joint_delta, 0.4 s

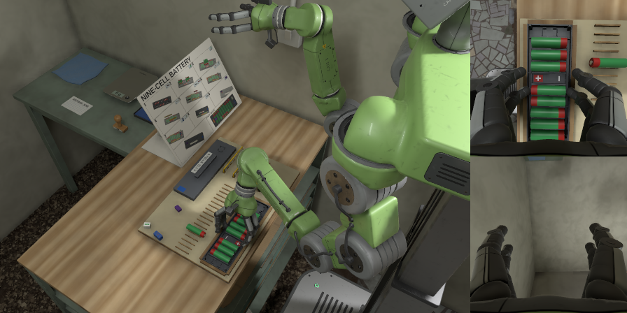R joints -4 -6 58 109 147 98 61, 612 -182 549, 98 0 -18, 0 100 0, 126, tips 18 -74 147, 18 74 147, -18 74 147, -18 -74 147. L joints -25 -23 45 78 102 140 -35, 395 159 46, -1 42 -91, 100 0 -1, 72, tips 18 44 146, 18 -44 146, -18 -40 146, -18 40 146. Torso joints 814. Base. Camera 51 703 1120, 35 -57 -75, -85 -52 0

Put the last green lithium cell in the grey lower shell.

L501496508500494507492501t500499500i500499500m500498500r500503500 B500500500
